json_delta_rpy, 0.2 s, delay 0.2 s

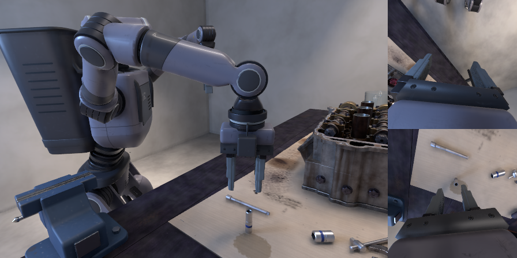R 430 -545 115, -1 2 -100, 98 -21 -2, 42. L 404 -8 244, 0 0 -100, 0 100 0, 94. Camera 329 -961 358, 1 96 -28, 100 -2 -5

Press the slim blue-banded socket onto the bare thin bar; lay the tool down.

{"right": {"position": {"x": 0.0, "y": -0.1, "z": -1.2}}}
